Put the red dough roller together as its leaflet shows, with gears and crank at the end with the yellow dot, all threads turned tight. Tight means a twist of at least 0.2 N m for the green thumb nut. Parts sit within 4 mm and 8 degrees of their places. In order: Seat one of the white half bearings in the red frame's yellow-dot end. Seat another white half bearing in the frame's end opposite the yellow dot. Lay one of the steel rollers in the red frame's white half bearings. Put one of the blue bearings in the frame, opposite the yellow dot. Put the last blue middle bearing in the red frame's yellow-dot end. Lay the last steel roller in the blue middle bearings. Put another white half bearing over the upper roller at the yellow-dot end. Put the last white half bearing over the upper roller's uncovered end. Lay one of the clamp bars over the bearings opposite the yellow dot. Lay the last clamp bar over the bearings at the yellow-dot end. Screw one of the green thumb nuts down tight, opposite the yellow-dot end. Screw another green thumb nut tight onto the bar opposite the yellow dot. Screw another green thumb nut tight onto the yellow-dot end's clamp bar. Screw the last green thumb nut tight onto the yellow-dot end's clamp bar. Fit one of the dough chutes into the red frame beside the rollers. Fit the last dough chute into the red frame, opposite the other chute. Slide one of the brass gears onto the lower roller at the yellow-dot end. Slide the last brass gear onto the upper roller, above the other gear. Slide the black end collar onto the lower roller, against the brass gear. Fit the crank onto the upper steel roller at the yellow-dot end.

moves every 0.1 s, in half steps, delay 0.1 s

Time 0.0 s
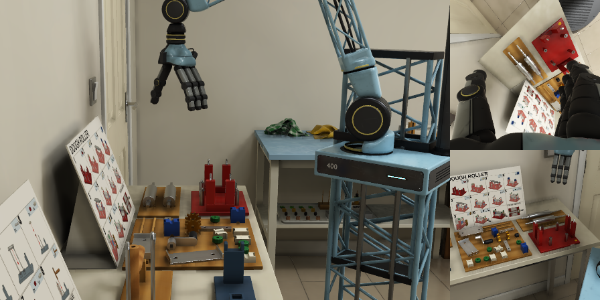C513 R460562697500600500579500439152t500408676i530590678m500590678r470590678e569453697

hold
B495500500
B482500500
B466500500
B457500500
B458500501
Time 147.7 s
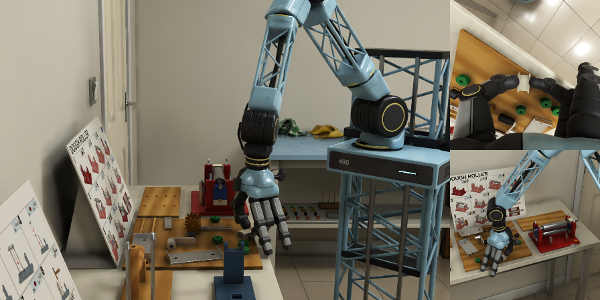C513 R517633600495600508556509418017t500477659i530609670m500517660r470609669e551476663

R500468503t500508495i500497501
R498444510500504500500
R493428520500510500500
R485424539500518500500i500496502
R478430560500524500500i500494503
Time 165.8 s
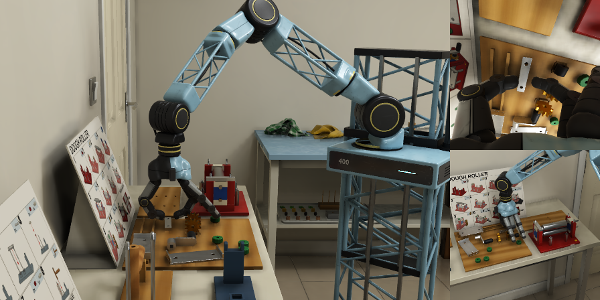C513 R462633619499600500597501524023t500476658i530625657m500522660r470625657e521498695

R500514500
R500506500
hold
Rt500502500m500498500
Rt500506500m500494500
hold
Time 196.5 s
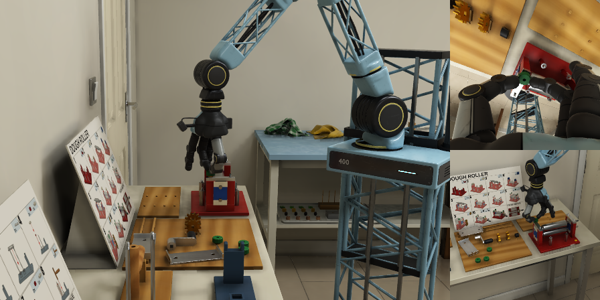C513 R489606650500600500466501594017t500478658i530594676m500518660r470595677e568460684

R500500500500592500500
R500500500500592500500
R498500499502592501500
R498500499502594501500
R498500499500594500500e506502477
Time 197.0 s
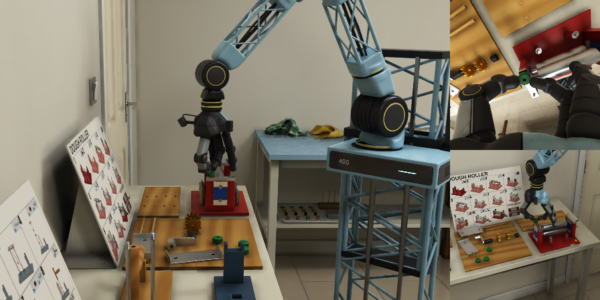C513 R489606650500600500548500588017t500478658i530594676m500519660r470595677e571460677

R498500499500576500500
R498500499500548500500
R498500499500528500500
R498500499500522500500
R498500499500522500500
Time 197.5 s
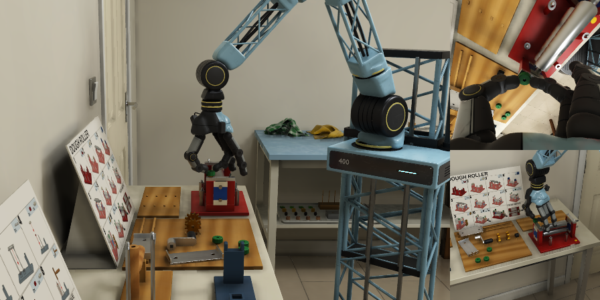C513 R489606650500600500586500552017t500478658i530594676m500519660r470595677e573460672

R498500499500524500500
R498500499500524500500
R498500499501522498500e504504483
R498500499501522498500e510508465
R498500499500522500500t500506497m500488494e517510448
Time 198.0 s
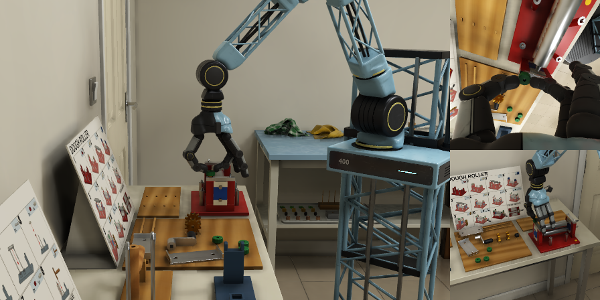C513 R489606650500600500594500533017t500478658i530594676m500519660r470595677e574460670

R498500499500524500500t500502499m500495498e520514436
R498500499500524500500t500499500m500501500e522518430
R498502499500524500500e521522427
R498502499502526501500t500498500m500501500e521526424
R500500500502520501500t500498500m500501500e519524438
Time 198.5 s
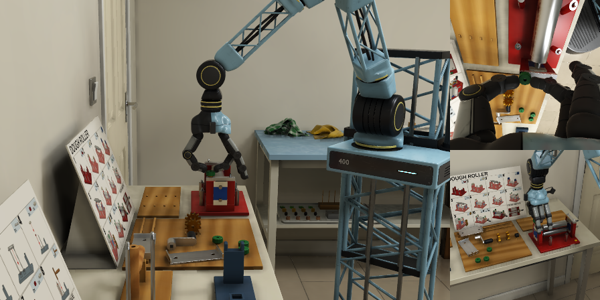C513 R489606650500600499600500509018t500478658i530594676m500520661r470595677e579464654

R500500500500510500500t500496500m500503500
Rt500496500i500502499m500505500r500502499
Rt500498500i500515492m500503500r500516491
R500500500i500517491r500519489
R501500498502488501500i500516490r500519488e504504491
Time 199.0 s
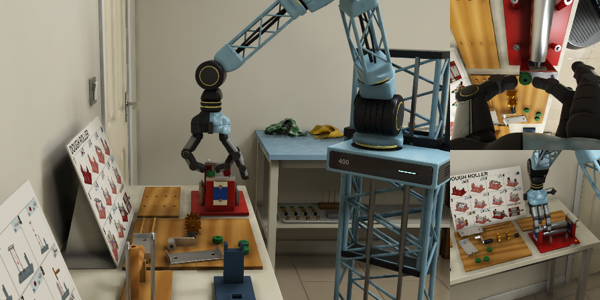C513 R489606650500600500600500502026t500474658i530603672m500523661r470603672e581467646

R502500501500466500500i500515489r500515489e504504491
R503500500500440500500i500513490r500511491e496492517
R500500500500418500500r500507494
R499498502500406500500i500505496r500504497
R500500500500402500500
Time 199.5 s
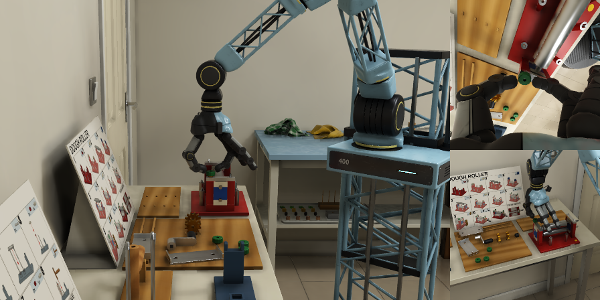C513 R489606650500600500587500549026t500474658i530622659m500523661r470623658e581466649

R500500500499402502500i500502499
R499498502499404502500
R500498500500404500500
R501500498500404500500
R500500500500406500500
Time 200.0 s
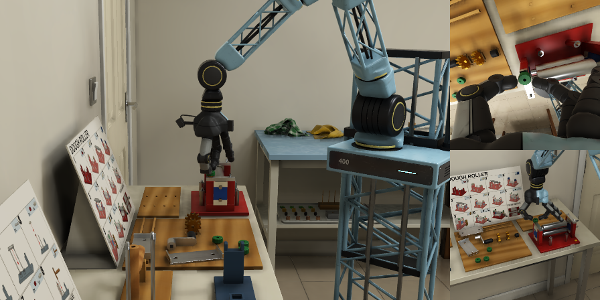C513 R489606650500600500517500599026t500474658i530625657m500523661r470624657e577462659

R499500502500406500500
R500498500500406500500
R500500500498406499500
R500500500498406499500
R500500500500406500500
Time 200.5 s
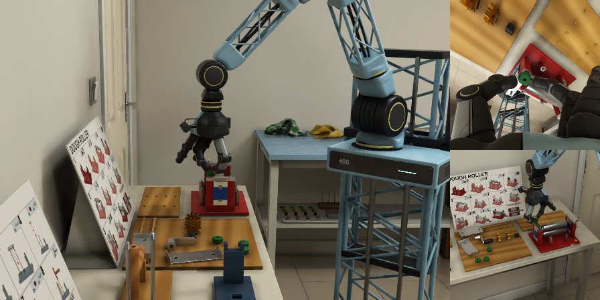C513 R489606650500600500442500582026t500474658i530625657m500523661r470624657e574461668

R500500500500406500500
R500500500500406500500
R500500500500406500500
R500498500500406500500
R500498500498406499500
